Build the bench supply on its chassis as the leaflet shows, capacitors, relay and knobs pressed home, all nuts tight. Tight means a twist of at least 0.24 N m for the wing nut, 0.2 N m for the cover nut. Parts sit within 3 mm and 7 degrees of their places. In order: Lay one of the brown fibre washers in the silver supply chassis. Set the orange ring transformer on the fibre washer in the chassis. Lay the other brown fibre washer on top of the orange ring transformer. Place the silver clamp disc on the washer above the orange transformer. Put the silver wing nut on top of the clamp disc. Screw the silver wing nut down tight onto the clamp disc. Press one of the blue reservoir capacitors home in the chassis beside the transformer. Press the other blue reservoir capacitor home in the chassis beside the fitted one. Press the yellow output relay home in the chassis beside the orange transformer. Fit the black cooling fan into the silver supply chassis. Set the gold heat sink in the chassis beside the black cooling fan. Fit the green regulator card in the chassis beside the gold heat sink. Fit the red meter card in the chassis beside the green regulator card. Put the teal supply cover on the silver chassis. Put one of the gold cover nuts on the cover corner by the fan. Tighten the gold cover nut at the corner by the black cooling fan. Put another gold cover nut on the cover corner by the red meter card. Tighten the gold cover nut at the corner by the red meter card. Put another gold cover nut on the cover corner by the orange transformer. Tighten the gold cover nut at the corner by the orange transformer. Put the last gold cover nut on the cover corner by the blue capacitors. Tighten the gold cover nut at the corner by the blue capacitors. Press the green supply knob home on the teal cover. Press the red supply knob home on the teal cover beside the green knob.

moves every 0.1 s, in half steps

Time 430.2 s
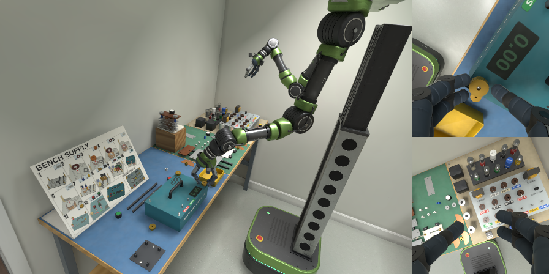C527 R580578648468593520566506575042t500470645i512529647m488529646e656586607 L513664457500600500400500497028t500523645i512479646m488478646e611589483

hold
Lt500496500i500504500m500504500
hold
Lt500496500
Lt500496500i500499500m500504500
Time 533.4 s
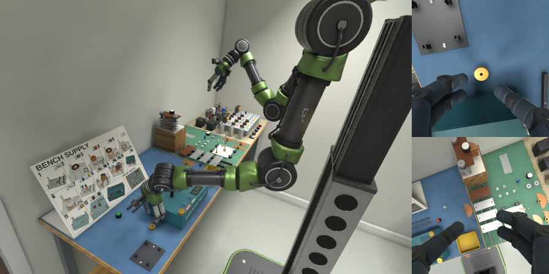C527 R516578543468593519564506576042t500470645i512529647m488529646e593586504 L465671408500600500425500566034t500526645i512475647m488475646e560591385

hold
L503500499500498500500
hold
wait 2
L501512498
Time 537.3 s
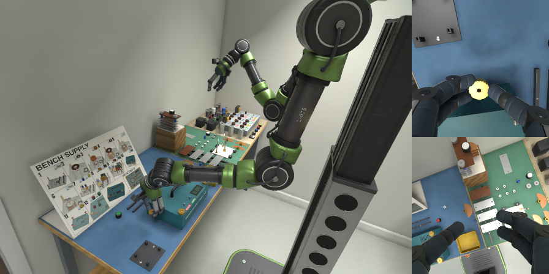C527 R516578543468593519564506576042t500470645i512529647m488529646e593586504 L463667413500600499424501565016t500517644i512485646m488483646e559590386

L481408590
L483426580
L489446560
L494466536501500498500
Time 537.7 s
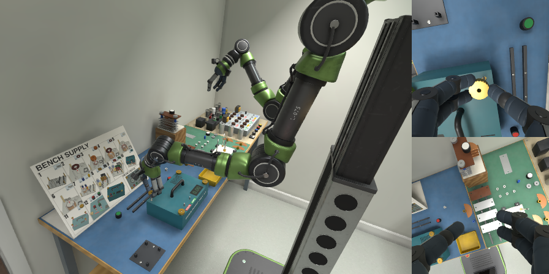C527 R516578543468593519564506576042t500470645i512529647m488529646e593586504 L460656426501600498424502565016t500517644i512485646m488484646e555590388

hold
hold
hold
hold
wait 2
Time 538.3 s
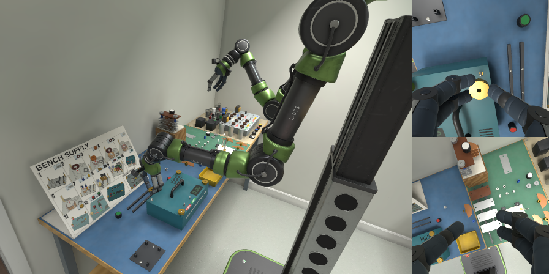C527 R516578543468593519564506576042t500470645i512529647m488529646e593586504 L460654427502600499424502565016t500517644i512485646m488484646e554590389

hold
L501498498
Lt500492498i500509497
hold
hold
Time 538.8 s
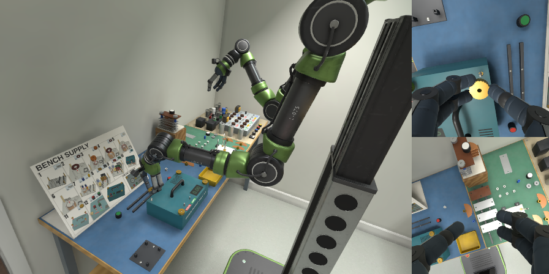C527 R516578543468593519564506576042t500470645i512529647m488529646e593586504 L460654427502600499424502565016t500518645i512486646m488484646e554590389

L501512498
L499526497497500501500
L499536497
L499538497
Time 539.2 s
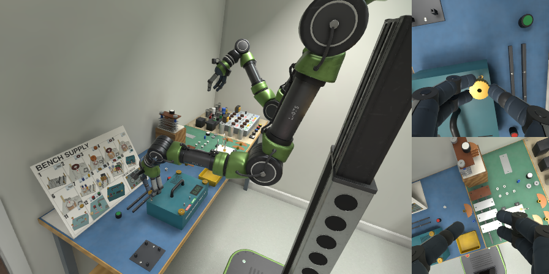C527 R516578543468593519564506576042t500470645i512529647m488529646e593586504 L459658427502600498424503565016t500518645i512486646m488484646e553590389

L500532500497500501500
L501524498
L503516499
L503510499
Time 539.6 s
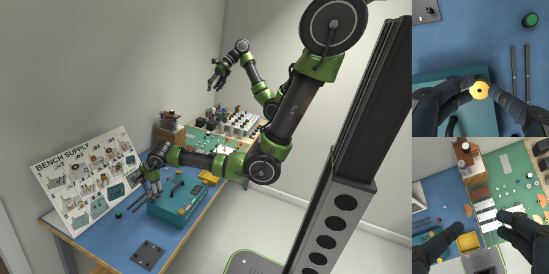C527 R516578543468593519564506576042t500470645i512529647m488529646e593586504 L459663427502600497424504565016t500518645i512486646m488484646e552589390

hold
hold
L501500498
hold
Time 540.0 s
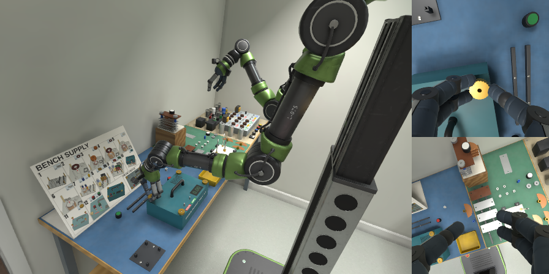C527 R516578543468593519564506576042t500470645i512529647m488529646e593586504 L459663427502600497424504565016t500518645i512486646m488484646e552589390

hold
hold
L503502499
L503506499
L503508499
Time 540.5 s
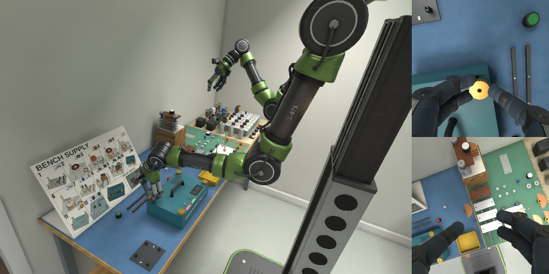C527 R516578543468593519564506576042t500470645i512529647m488529646e593586504 L459664427502600497424504565016t500518645i512486646m488484646e552589390

L501508498
hold
hold
hold
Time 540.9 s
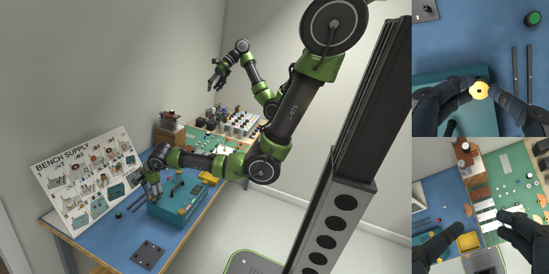C527 R516578543468593519564506576042t500470645i512529647m488529646e593586504 L459665427502600497424504565016t500517645i512486646m488484646e552589390

L500500500500524500500
L500500500500550500500
L502500501500586500500
L502498501500616500500
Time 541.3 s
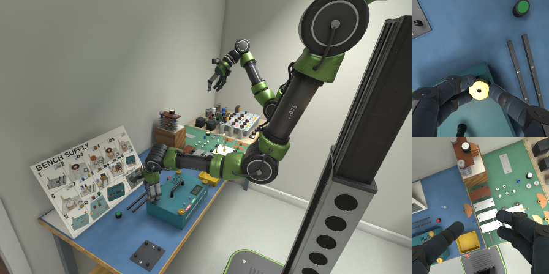C527 R516578543468593519564506576042t500470645i512529647m488529646e593586504 L459665427501600496446504584016t500517645i512486646m488484646e550589390

L503498502500636500500
L503498502503646499500
L504498500503648499500
L504498500501648498500
